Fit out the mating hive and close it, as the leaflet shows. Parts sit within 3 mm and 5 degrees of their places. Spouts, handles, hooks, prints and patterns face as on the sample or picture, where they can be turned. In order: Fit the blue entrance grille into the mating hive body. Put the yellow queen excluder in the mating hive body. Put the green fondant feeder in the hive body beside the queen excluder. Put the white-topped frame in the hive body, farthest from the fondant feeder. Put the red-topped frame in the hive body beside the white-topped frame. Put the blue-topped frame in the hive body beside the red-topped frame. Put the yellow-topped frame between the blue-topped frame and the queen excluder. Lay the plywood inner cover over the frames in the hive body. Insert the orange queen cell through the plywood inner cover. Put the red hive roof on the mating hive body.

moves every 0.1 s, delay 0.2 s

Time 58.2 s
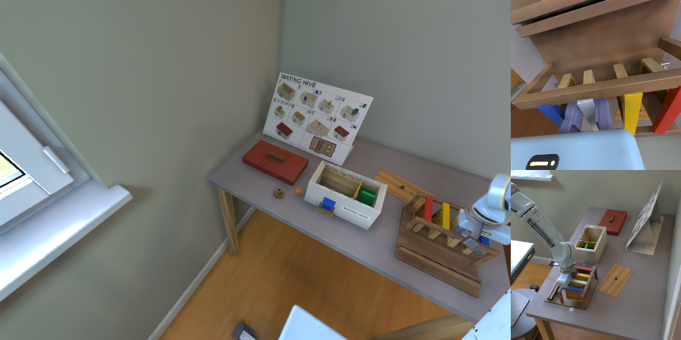C546 R646646327499600501415498553017e601543282

R501494500505501507500
hold
hold
R500498500501500501510
R500501501498500497507
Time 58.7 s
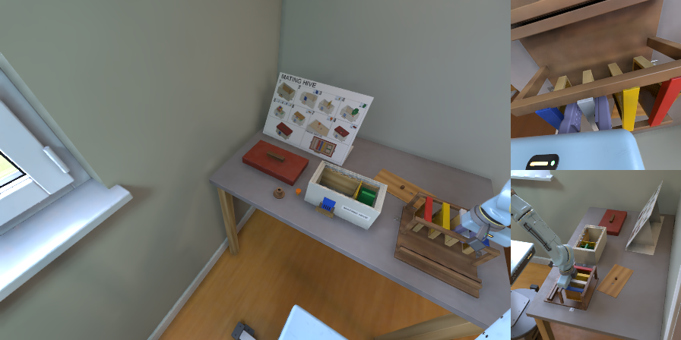C545 R645646328491599506416489553017e606543279

R501505500497500495500
R501508500496500494500
R502509499495500493500
R503511499495501493500
R502512499497500495500
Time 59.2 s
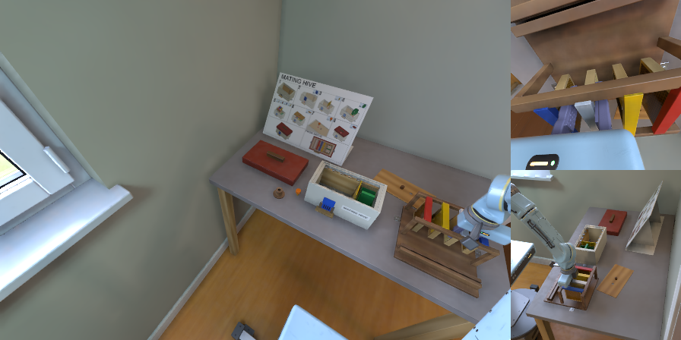C545 R646647328501600500415501553024e602543283

R502511498
R502509498
R503508498
R504505498
R504503497499501500476
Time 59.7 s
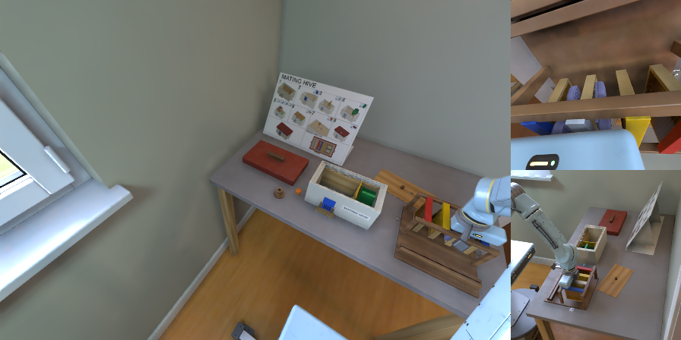C545 R646652328507600497415507553024e601545287

hold
hold
hold
hold
hold
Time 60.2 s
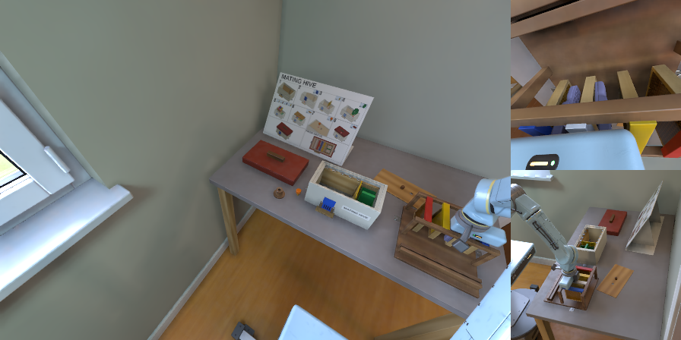C545 R647652328506600497416507553024e601546287

hold
hold
R502501498
hold
R501501499499500498500
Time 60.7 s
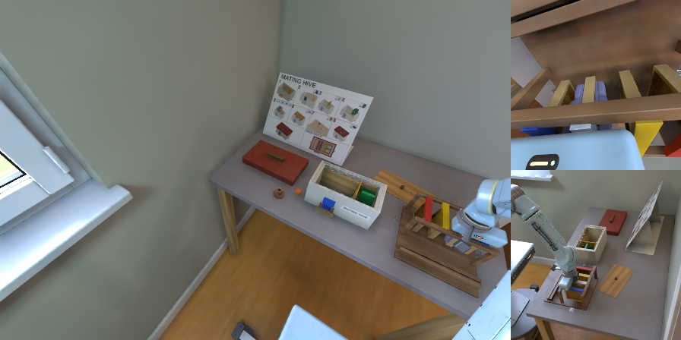C545 R647653328505600498415505553014e602546287

hold
hold
R500498499
R500496499
R500493499
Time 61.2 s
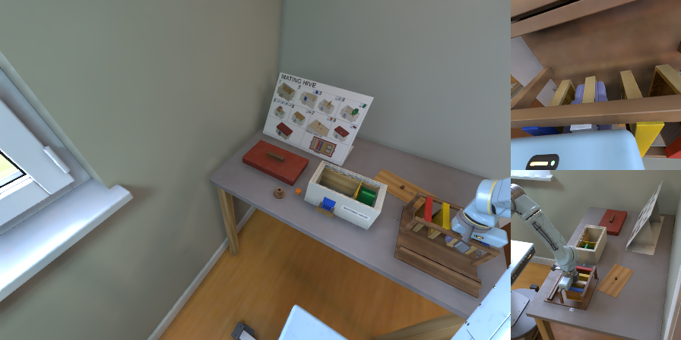C545 R647653328506600497416507553013e601546287

R500491500
R500489500
R500487500
R500485500
R500484500
R500483500
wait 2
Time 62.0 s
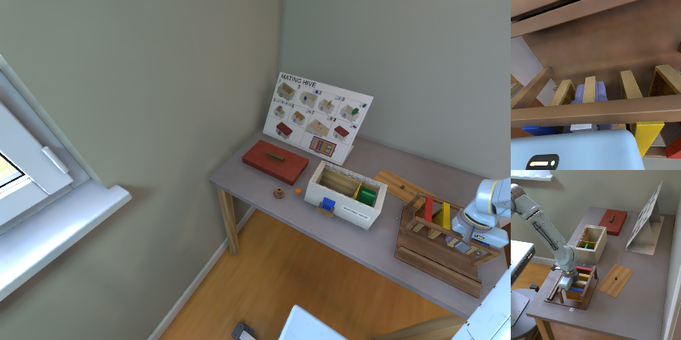C546 R647652327506600497415507553013e601546286

R500483500
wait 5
R500482500
R499480500501500500500
hold
R499479500502500501500
R499479501
R499479501502500501500
R498479501502500502500
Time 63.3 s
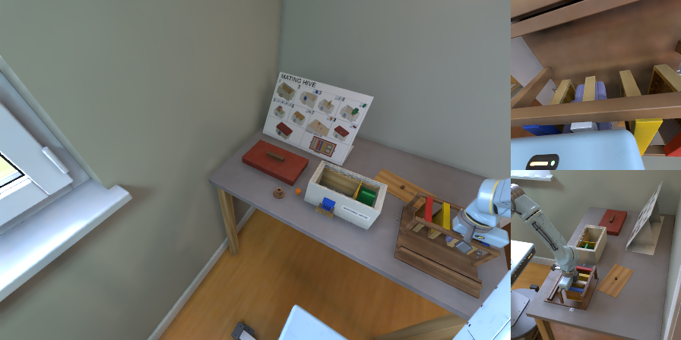C546 R646652327505600497415505553013e601546286

R498479501502500502500
R498479501502500502500
R498479501503500502500
hold
hold
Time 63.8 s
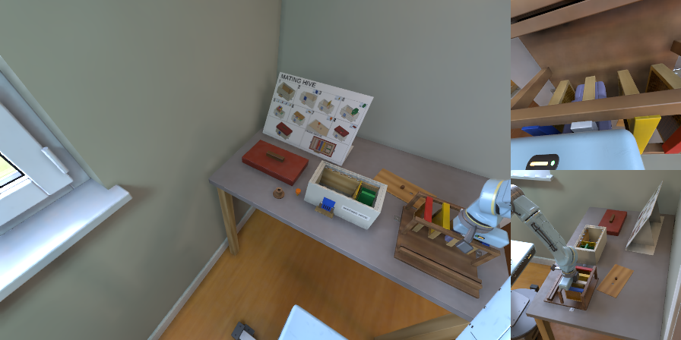C546 R646652327502600499415502553013e602546285

hold
hold
hold
hold
hold
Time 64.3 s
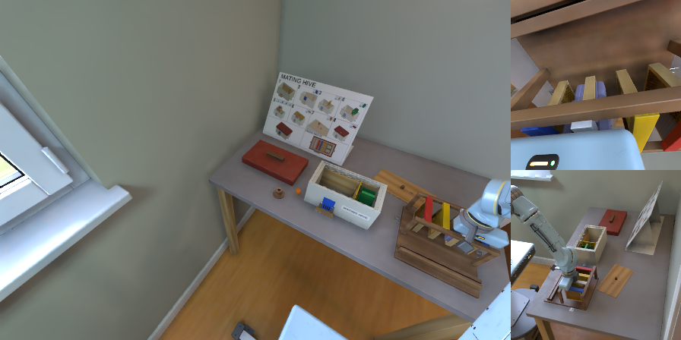C546 R646652327499600500415500553013e603546284

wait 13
R500480500
hold
hold
hold
hold
R501480500500500497500
hold
hold
hold
hold
